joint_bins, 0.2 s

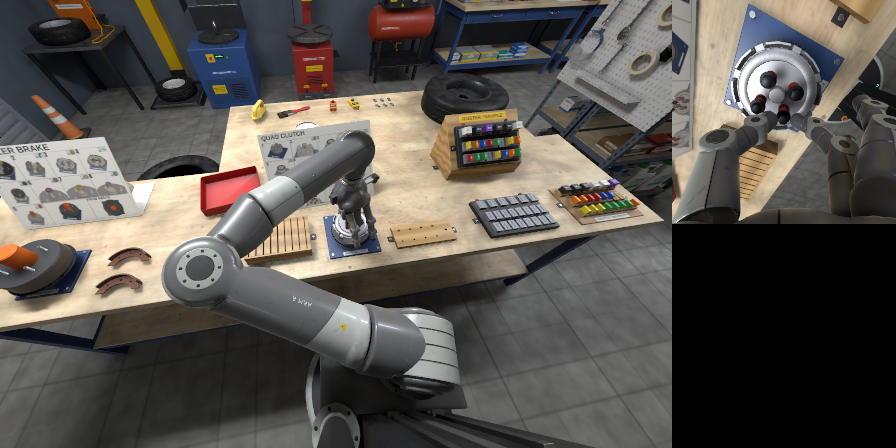R joints -79 72 -101 124 35 108 70, 466 94 126, 0 0 -100, -87 -49 0, 16, tips 0 -21 175, 30 95 176, 0 19 178, -30 95 176. Torso joints 747. Camera 12 154 745, 58 -2 -82, -4 -100 0

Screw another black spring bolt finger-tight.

127 124 125 126 123 129 128 27 128 128 128 128 133 126 128 128 128 128 132 126 128
